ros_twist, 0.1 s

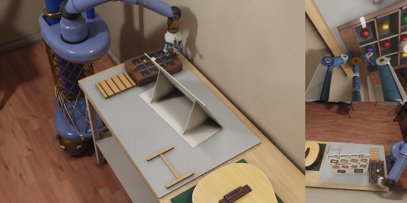R 424 408 82, 1 0 -100, -78 -63 0, 24, tips 0 -20 146, 17 10 147, -17 9 147. Base. Camera 1755 -520 1441, -58 35 -73, 52 86 0

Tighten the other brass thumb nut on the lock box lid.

twist: {linear: {x: -0.001, y: 0.001, z: 0.003}, angular: {x: 0.00, y: 0.00, z: -1.61}}
gripper: {position: 0.007}
thumb: {thumb_x: 0.000, thumb_y: 0.000, thumb_z: 0.000}
index: {index_x: 0.008, index_y: 0.010, index_z: 0.001}
middle: {middle_x: -0.021, middle_y: 0.017, middle_z: 0.001}
cmd_vel: {linear: {x: 0.000, y: 0.000}, angular: {z: 0.00}}
